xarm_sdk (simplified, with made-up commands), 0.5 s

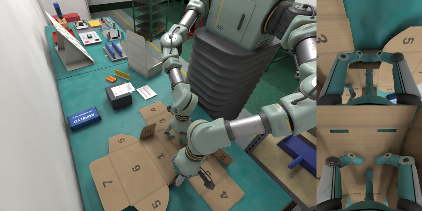R 462 167 2, 0 1 -100, -86 50 0, 29, tips 0 -22 132, 20 11 132, -19 12 132. L 584 330 51, 20 0 -98, 85 49 18, 0, tips 0 7 132, 6 -2 132, -10 -5 133. Base. Camera 782 461 655, -39 -57 -72, -84 54 3
right.set_servo_cartesian([461.6, 167.4, 1.6, 180.0, 0.5, -120.2])
right.set_gripper_position(175)
right.move_thumb(0.0, -22.2, 132.1)
right.move_index(20.4, 11.2, 131.9)
right.move_middle(-19.0, 11.8, 132.0)
left.set_servo_cartesian([584.0, 330.1, 51.1, 169.7, 5.6, 118.7])
left.set_gripper_position(2)
left.move_thumb(0.0, 7.5, 132.5)
left.move_index(5.6, -2.0, 131.8)
left.move_middle(-9.9, -5.0, 133.0)
base.move(0.0, 0.0, 0.0)

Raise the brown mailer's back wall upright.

right.set_servo_cartesian([460.5, 166.4, -11.9, 179.8, 0.2, -120.2])
right.set_gripper_position(197)
right.move_thumb(0.0, -24.2, 136.1)
right.move_index(20.3, 12.3, 135.5)
right.move_middle(-21.9, 10.7, 135.6)
left.set_servo_cartesian([544.5, 320.8, 59.3, 167.2, 8.5, 123.5])
left.set_gripper_position(9)
left.move_thumb(0.0, -4.9, 122.6)
left.move_index(-10.0, 5.5, 117.1)
left.move_middle(9.2, 5.4, 117.3)
